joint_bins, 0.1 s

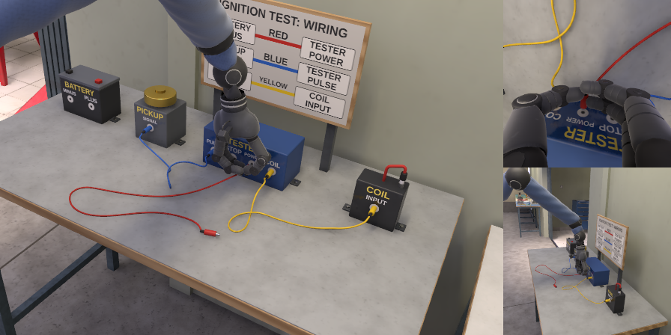R joints 10 121 -55 96 -49 17 39, 310 -997 50, -8 -15 -98, 66 73 -17, 0, tips 0 -16 160, 15 -1 154, -15 9 161. Torso joints 635. Base. Camera -716 -642 778, 79 -29 -55, -30 -95 8

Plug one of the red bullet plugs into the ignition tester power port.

127 127 129 126 128 128 127 1 128 128 128 128 128 128 128 128 128 128 128 128 128
